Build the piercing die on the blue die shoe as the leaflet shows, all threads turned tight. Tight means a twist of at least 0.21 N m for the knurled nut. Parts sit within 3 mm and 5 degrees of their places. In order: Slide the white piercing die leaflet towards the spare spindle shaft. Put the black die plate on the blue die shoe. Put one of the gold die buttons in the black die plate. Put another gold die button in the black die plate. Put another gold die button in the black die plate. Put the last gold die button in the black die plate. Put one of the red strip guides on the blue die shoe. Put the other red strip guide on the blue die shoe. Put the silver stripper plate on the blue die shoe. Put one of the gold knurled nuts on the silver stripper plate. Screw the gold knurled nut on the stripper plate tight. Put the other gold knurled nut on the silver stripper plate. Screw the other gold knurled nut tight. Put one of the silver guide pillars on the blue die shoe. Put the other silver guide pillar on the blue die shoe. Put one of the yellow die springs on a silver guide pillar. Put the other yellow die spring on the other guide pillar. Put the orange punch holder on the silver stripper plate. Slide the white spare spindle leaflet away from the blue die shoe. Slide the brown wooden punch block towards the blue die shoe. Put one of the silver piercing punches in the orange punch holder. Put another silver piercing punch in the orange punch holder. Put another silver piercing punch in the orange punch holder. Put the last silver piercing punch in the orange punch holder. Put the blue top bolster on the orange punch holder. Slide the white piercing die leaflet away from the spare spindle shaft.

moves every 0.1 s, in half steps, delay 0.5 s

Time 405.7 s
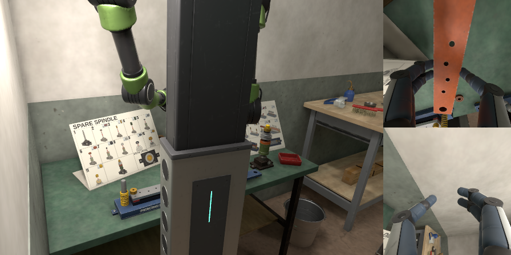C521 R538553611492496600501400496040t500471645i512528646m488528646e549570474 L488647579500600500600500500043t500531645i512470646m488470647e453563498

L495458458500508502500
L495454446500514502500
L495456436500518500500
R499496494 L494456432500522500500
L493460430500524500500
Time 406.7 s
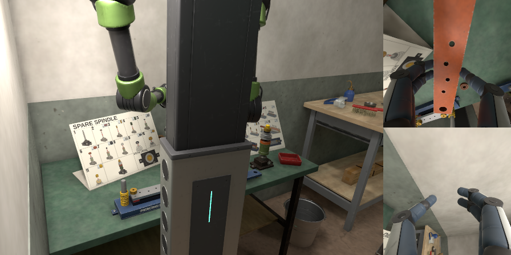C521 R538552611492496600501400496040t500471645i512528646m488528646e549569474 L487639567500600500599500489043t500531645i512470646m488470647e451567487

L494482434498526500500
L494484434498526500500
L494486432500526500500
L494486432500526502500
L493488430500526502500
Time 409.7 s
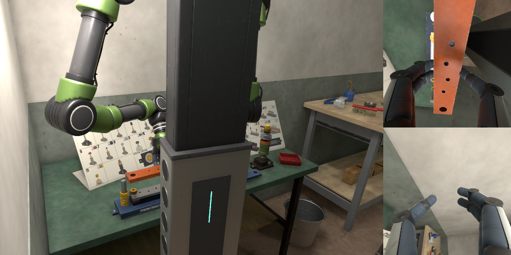C521 R538552611492495600501400496040t500471645i512528646m488528646e549569474 L477634478498600501550502414043t500531645i512470646m488470647e421563424

hold
hold
L502490498500502500500
hold
L494490511
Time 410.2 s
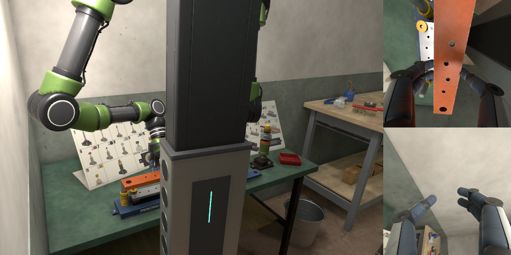C521 R538552610492495600500400495040t500471645i512528646m488528646e549569474 L476634468498600501550502413043t500531645i512470646m488470647e412559422

L482492532
L469494556
L460496572
L459498568500502500500
L468500554
L480502533
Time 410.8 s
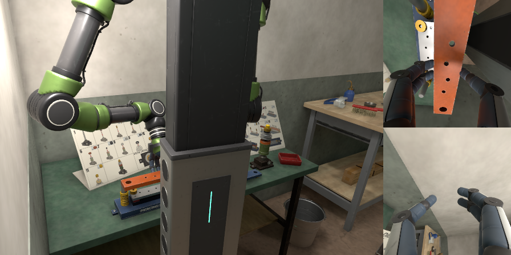C521 R538552611492495600500400496040t500471645i512528646m488528646e549569474 L475634468498600501549502413043t500531645i512470646m488470647e412558421

L490502519
L497502505
L500502502
L502502500
L502502500
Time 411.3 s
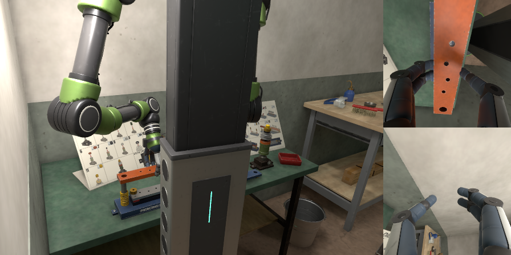C521 R538552611492496600501400496040t500471645i512528646m488528646e549569474 L469636481499600501549501413043t500531645i512470646m488470647e428562418

L500502498
L500504498
L500502498
L502498500
L502494500
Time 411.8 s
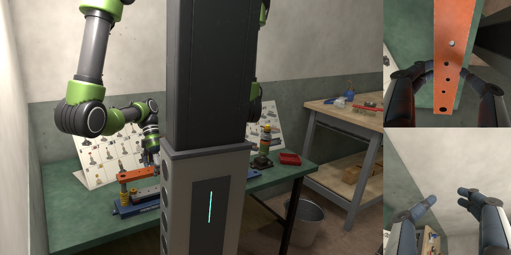C521 R538552611492496600500400496040t500471645i512528646m488528646e549569474 L467638483499600501548501412043t500531645i512470646m488470647e430563420

hold
hold
L502504498
L502516498
L500526498
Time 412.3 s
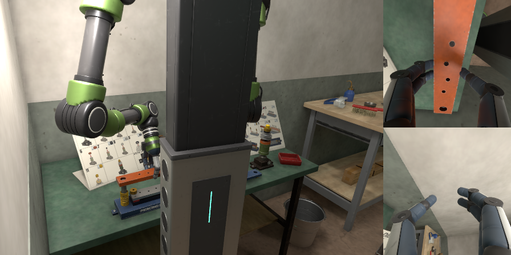C521 R538552611492496600500400496040t500471645i512528646m488528646e549569474 L467641483499600501548501412043t500531645i512470646m488470647e431563420

L500528500
L500528500
L502526500
L502520498
L502510498
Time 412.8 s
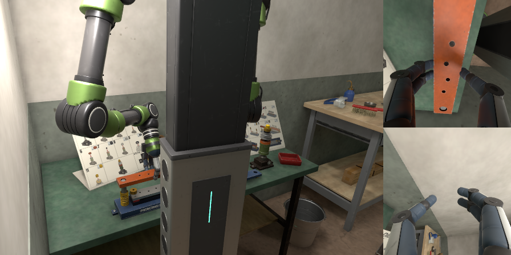C521 R538552611492496600500400496040t500471645i512528646m488528646e549569474 L467643483499600501548501413043t500531645i512470646m488470647e431563421

L502502498
hold
hold
hold
L502502500t500485496i500513497m500514496
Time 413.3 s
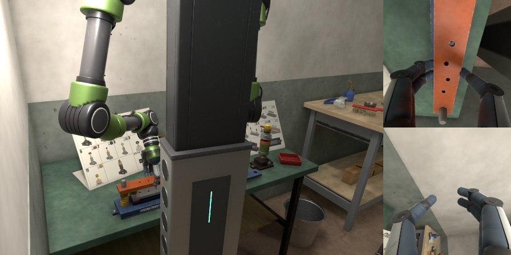C521 R538552611492496600500400496040t500471645i512528646m488528646e549569474 L467650483499600501548501413043t500531645i512470646m488470647e431564423

Lt500501500i500501500m500501500
Lt500501500i500499500m500499500
L502500498t500502500i500497500m500497500
Lt500503500i500496500m500496500
L500500498t500507500i500493500m500492500
Lm500494500
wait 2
Lt500500501
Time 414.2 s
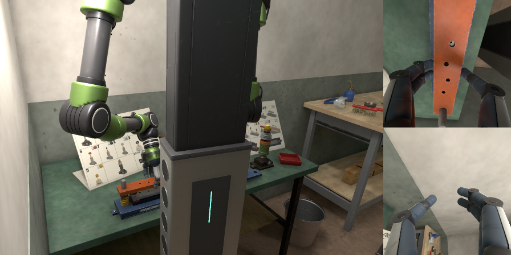C521 R538552610492495600501400496040t500471645i512528646m488528646e549569474 L467652483499600501548501413048t500533645i512468647m488468647e432565423

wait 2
L500476498t500499500i500501500m500501500
L498452500500502500500t500491498i500507499m500507499
L493428508506510501500t500497500i500503500m500503500
L485420517513522501500t500492499i500507499m500507499
L473438528519538502500t500500501i500501500m500501500
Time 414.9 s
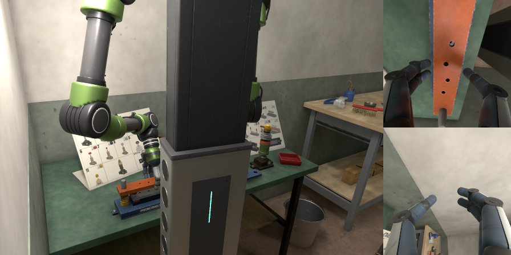C521 R538552611492495600501400496040t500471645i512528646m488528646e549569474 L467652483499600501548501412061t500540646i512461647m488461647e432565423

L465466536523550501500
L460490541523560503500i500499501
L460502541523564503500
L459504539520566506500t500501500
L461504537516566507500
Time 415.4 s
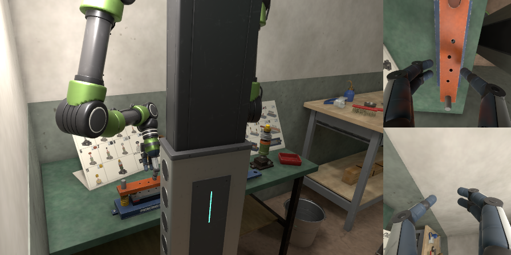C521 R538552611492495600501400495040t500471645i512528646m488528646e549569474 L466640485499600505542505409049t500533645i512467646m488467646e431563420

L461502537514568509500
L459498537510568510500
L457492538509568512500
L455486540507568513500
L453478547505568513500
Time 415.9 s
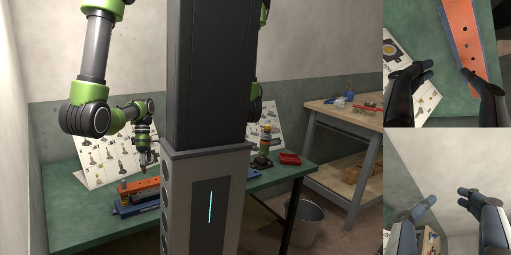C521 R538552611492495600501400496040t500471645i512528646m488528646e549569474 L458638494503598521500521402051t500535646i512466647m488466646e433563418

L452470553503568516500
L452460561503568516500
L451454568501568516500
L450446574501568516500
L451440576499568515500
